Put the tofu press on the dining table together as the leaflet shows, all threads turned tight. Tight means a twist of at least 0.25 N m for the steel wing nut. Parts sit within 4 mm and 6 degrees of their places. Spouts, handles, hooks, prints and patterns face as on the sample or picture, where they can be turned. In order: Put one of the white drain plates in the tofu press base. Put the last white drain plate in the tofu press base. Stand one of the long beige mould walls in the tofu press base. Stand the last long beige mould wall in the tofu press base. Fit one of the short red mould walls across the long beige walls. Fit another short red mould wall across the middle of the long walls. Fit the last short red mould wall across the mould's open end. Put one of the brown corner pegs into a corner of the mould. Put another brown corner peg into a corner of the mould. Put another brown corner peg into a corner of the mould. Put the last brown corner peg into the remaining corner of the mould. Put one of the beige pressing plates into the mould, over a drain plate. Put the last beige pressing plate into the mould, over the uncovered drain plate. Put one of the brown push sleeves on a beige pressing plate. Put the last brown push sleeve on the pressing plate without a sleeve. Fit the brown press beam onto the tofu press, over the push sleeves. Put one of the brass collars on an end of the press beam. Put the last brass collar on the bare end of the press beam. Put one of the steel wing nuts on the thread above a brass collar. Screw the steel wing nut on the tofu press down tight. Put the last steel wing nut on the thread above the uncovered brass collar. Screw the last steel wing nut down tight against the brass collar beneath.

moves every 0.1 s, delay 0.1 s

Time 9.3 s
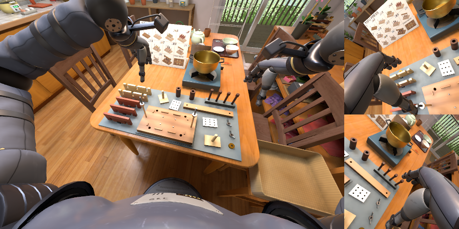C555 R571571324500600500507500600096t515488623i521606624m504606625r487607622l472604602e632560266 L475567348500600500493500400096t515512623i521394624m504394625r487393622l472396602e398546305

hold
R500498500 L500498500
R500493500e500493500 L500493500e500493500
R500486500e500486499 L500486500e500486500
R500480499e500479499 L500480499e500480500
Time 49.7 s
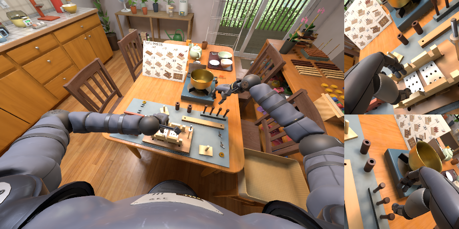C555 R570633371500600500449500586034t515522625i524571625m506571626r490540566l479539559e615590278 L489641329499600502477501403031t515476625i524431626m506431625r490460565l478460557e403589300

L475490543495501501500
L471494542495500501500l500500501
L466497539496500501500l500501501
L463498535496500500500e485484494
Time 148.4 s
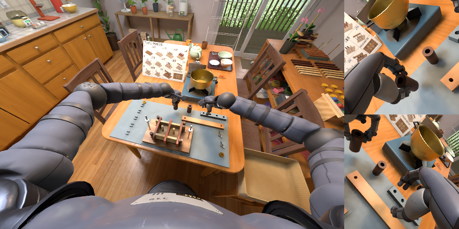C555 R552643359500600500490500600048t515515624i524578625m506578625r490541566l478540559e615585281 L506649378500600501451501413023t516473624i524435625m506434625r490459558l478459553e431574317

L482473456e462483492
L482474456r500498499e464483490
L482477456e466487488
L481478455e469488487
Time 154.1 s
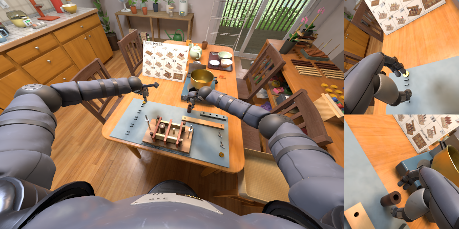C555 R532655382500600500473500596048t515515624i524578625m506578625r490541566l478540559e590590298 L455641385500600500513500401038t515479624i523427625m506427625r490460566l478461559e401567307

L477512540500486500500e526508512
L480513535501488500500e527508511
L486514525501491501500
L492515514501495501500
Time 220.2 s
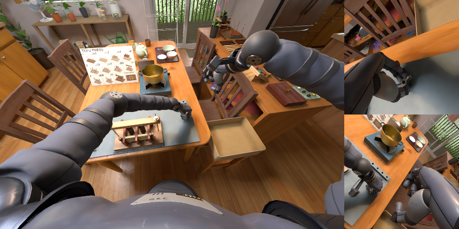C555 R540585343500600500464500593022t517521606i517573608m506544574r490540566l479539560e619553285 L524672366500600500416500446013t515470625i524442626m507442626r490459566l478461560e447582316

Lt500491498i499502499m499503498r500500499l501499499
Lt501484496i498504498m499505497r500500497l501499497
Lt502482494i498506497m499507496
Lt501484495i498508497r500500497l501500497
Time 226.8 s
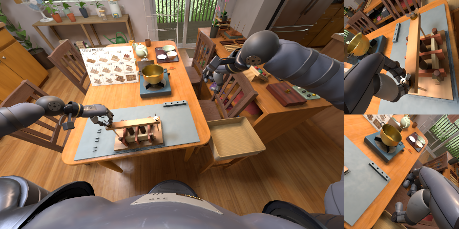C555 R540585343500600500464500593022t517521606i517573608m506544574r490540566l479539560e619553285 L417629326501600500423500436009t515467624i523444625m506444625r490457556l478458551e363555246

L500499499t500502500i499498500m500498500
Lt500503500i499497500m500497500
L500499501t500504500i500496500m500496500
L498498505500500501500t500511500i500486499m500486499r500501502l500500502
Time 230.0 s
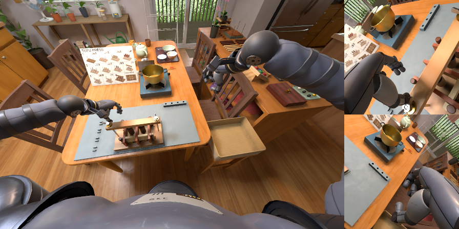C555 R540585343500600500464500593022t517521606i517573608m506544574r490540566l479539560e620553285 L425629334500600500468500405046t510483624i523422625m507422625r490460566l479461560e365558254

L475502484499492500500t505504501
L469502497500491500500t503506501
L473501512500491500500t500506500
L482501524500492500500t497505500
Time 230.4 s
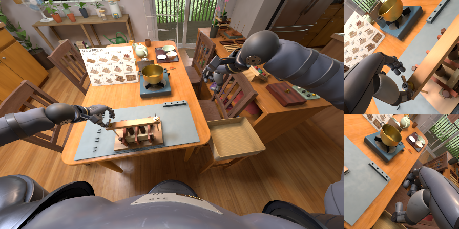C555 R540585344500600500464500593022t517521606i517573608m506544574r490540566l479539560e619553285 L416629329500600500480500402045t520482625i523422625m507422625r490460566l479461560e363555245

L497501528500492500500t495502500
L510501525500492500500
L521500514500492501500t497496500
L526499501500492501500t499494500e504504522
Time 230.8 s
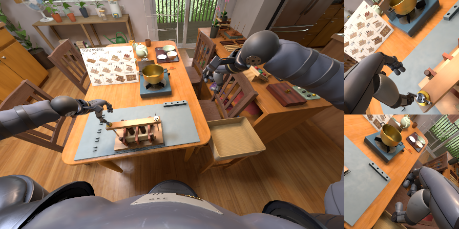C555 R540585343500600500464500593022t517521606i517573608m506544574r490540566l479539560e620553285 L414629339500600500493500400054t514490625i523422625m507422625r490460566l479461560e365558253

L523499487500492500500t502494500
L515499476500492500500t504495500
L502501470500492500500t505498500
L488501472500492500500t505501500
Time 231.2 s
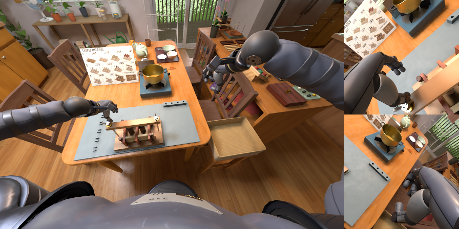C555 R540585343500600500464500593022t517521606i517573608m506544574r490540566l479539560e620553285 L422629335500600500505500400045t511481624i523422625m507422625r490460566l479461560e366559257

L476502481499492500500t504504500
L470501494500491500500t501506500
L472501510500491500500t498505500
L479501521500492500500t496503500
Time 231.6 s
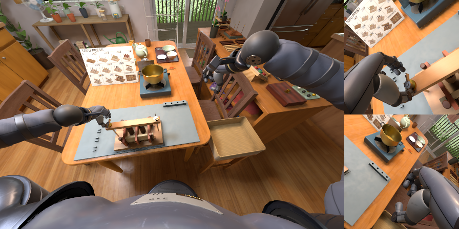C555 R540585344500600500464500593022t517521606i517573608m506544574r490540566l479539560e619553285 L413629328500600500518500402046t520483624i523422625m507422625r490460566l479461560e363556249

L494500527500493500500t495500500
L508500526500492500500
L520500516500492500500t498496500
L526500504500492501500t500495500
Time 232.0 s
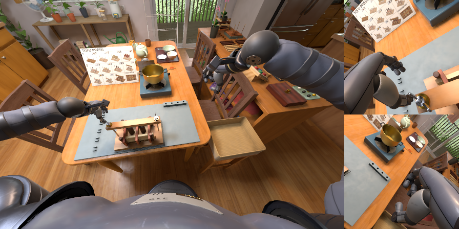C555 R540585343500600500464500593022t517521606i517573608m506544574r490540566l479539560e620553285 L410629338500600500530500405053t513489624i523422625m507422625r490460566l479461560e365558256

L524499490500492501500t502495500
L518500478500492500500t505496500
L506501471500492500500t506499501
L492501470500491500500t505503501
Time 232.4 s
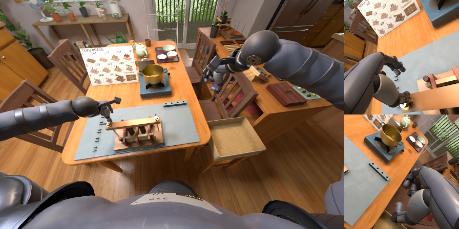C555 R540585343500600500464500593022t517521606i517573608m506544574r490540566l479539560e620553285 L419629335500600500541500409044t511480624i523422625m507422625r490460566l479461560e367561263

L480501480500491500500t503505501
L476500491500492500500t499506500
L493500495t497505500
L513500496t495503500
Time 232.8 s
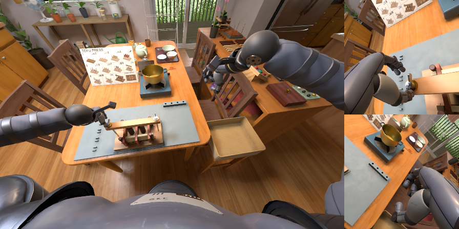C555 R540585344500600500464500593022t517521606i517573608m506544574r490540566l479539560e619553285 L412629327500600500553500415048t520484625i523422625m507422625r490460566l479461560e365559256

L516500498t497500500
hold
Lt499498500
hold
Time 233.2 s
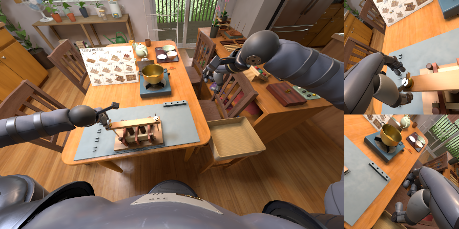C555 R540585343500600500464500593022t517521606i517573608m506544574r490540566l479539560e619553285 L416629326500600500554500416050t515486625i523422625m507422625r490460566l479461560e366560259

L499500499t500499500
hold
Lt500495500i500505500m500508500
Lm500510500
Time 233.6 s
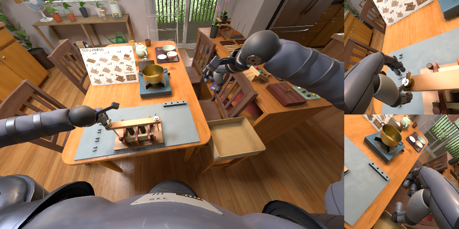C555 R540585343500600500464500593022t517521606i517573608m506544574r490540566l479539560e620553285 L416629326500600500554500416048t515485625i523422625m507422625r490460566l479461560e366560259

Lt500495500i500505500m500505500
Lt500495500i500505500m500504500
Lt500496500i500505500
Lt500495500
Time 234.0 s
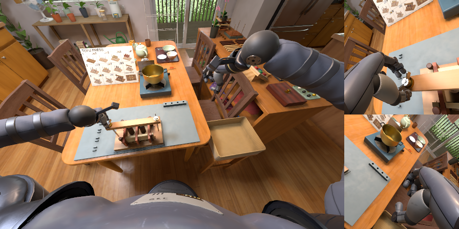C555 R540585343500600500464500593022t517521606i517573608m506544574r490540566l479539560e619553285 L416629326500600500554500416036t515479625i523428625m507429625r490460566l479461560e366560259

Lt500493498i500504499m500504499r500500499l500500499
Lt500498500i500501500m499500500r499500500l501500500
L500500500500512500500r499500500
L499500500500533499500m500498501r500500501
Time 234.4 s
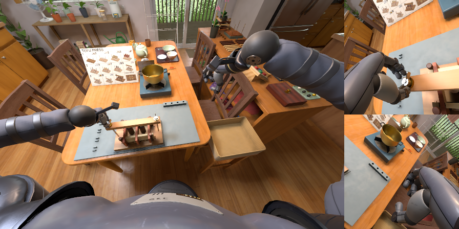C555 R540585343500600500464500593022t517521606i517573608m506544574r490540566l479539560e619553285 L416629326500600500554500416025t515473624i523433625m506433625r490460566l479461559e366560259

L498500500500544499500
L498499500500543500500
L499499500500540500500
L500499502500536499500
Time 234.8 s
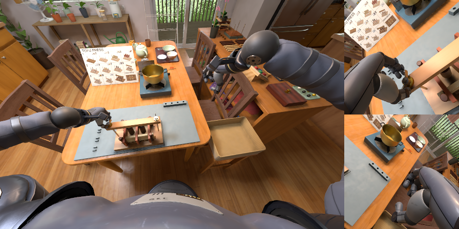C555 R540584344500600500464500593022t517521606i517573608m506544574r490540566l479539560e620553285 L416630326499600499501499400029t516475625i523431626m506431626r490460566l479461560e364555246

L500500502500532499500
L500499501501531499500i501502500
L500499501501531499500t498499499
L501500501500531500500i501502499
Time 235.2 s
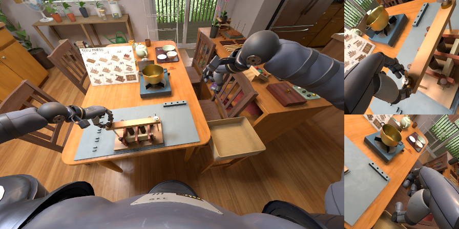C555 R540585343500600500464500593022t517521606i517573608m506544574r490540566l479539560e619553285 L416629326500600499452499412029t516475625i523431626m506431626r490460566l479461560e363553243

L502500501500531500500
L502499501500534500500i500502499
L502499501500540499500
L502499500500544499500t497498500e505509531
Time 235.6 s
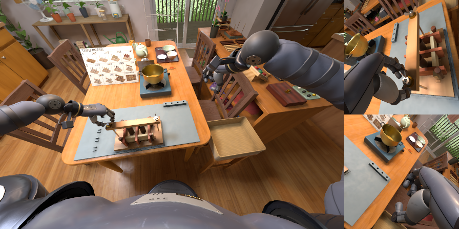C555 R540585343500600500464500593022t517521606i517573608m506544574r490540566l479539560e619553285 L416629327499600499417499445030t516476624i524431625m506431626r490460566l479461560e364556248

L502499500500544499500t498497499m500502499r500500499
L502499500500542500500t499493499i500504500m500504499r500500498l500499498
L502499500500540500500t498491498i500505499m500505498r500500497l500500497e511507534
L503499499500537500500t497491498r500500497
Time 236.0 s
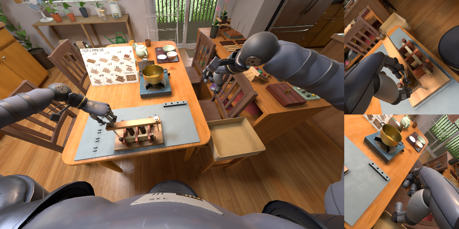C555 R540585343500600500464500593022t517521606i517573608m506544574r490540566l479539560e620553285 L417630327500600500400500506029t518476624i523430625m506433625r490460566l479461559e367561261

L502499499500535500500i500505499m500501500r500500497l501500497
L502499498500528500500t495493499r500500497
L501499498500515500500i501505499m500499501r500500497l501499498
Lt493494499i501504499r500500497l500499498
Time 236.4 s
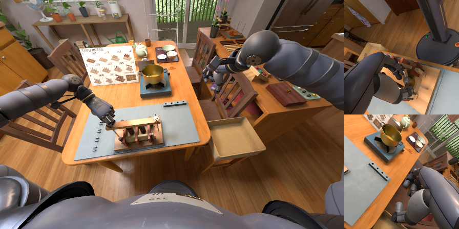C555 R540585343500600500464500593022t517521606i517573608m506544574r490540566l479539560e620553285 L418629327501600500415500552028t523475624i522430626m506436624r490460562l479461556e371562273

Lt491494499m500499500r500499498
Lt491495499m500498500
L500499499500495501500t492498500i501502500m500497501r500499500l500500501
L500499498500482501500t491507501i502492501m500488502r500500502
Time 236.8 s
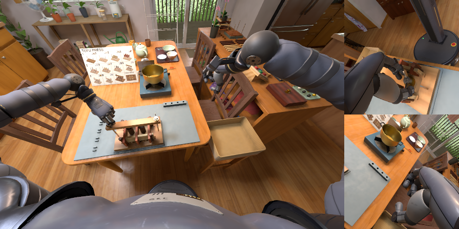C555 R540585343500600500464500593022t517521606i517573608m506544574r490540566l479539560e620553285 L418629327501600500417500555029t524476625i521430625m506434625r490459559l479460554e372563274

L500498498500473500500t492520500i502481500m500477501r500500504l500500503
L500498499500473499500t494524500i502476500m500475500l500500503
L500498500500478500500t497520499l500500503
L500497501500486500500t499509499m500492499r500500502
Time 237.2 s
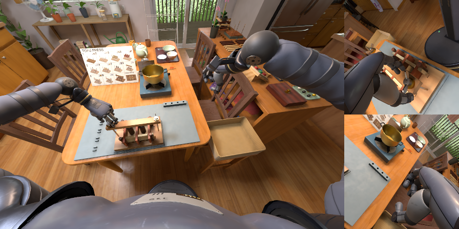C555 R540585344500600500464500593022t517521606i517573608m506544574r490540566l479539560e620553285 L418629327500600500403500524064t516492625i524413626m507414626r490459563l479460556e368561266

L501492501500493500500r500500502l500500502
L500484500
L497477498500495500500r500500502
L490475494500486500500l500501501
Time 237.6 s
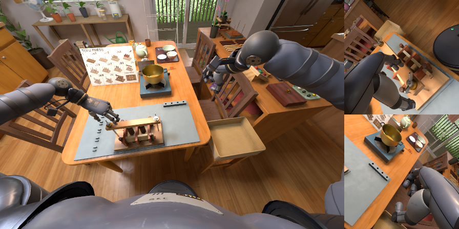C555 R540585343500600500464500593022t517521606i517573608m506544574r490540566l479539560e619553285 L418625327500600500401500510080t515501624i524406626m507406625r490459565l478460559e367560262

L484475490500476500500
L479478487500470500500
L476481487500467500500l501500500
L476484487500466500500e497490452
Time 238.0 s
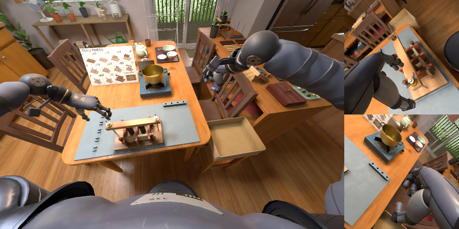C555 R540585343500600500464500593022t517521606i517573608m506544574r490540566l479539560e619553285 L411614323500600500403500478080t515501624i524406626m507406625r490459566l478461560e364555248

L480490489500470500500e500493460
L486498492500478500500e501497471
L491503495500487500500e501498483
L496502499500495500500e501498495
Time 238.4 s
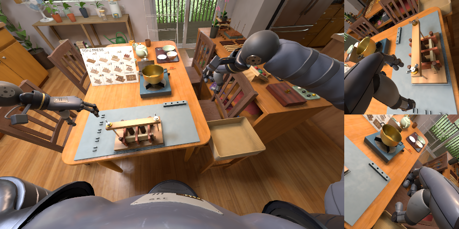C555 R540585344500600500464500593022t517521606i517573608m506544574r490540566l479539560e619553285 L403610319500600500421500438080t515501624i524406626m507406625r490459566l479461560e363551231

L499501500500499500500
hold
hold
hold
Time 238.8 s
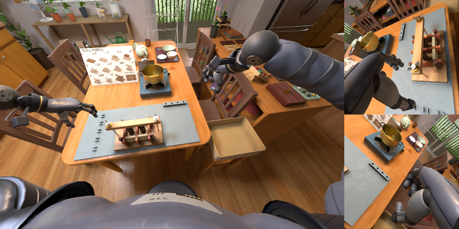C555 R540585343500600500464500593022t517521606i517573608m506544574r490540566l479539560e620553285 L401611318500600500425500434080t515501624i524406626m507406625r490459566l479461560e364551228

hold
hold
hold
hold
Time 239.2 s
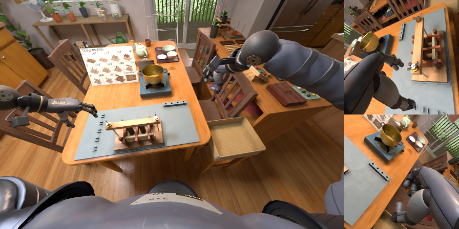C555 R540585343500600500464500593022t517521606i517573608m506544574r490540566l479539560e620553285 L402611318500600500424500435080t515501624i524406626m507406625r490459566l479461560e364551229

hold
hold
hold
hold
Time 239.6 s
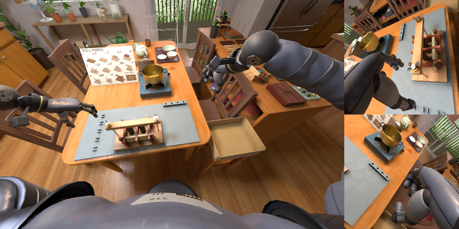C555 R540585343500600500464500593022t517521606i517573608m506544574r490540566l479539560e619553285 L402611318500600500424500435080t515501624i524406626m507406625r490459566l479461560e364551229

done
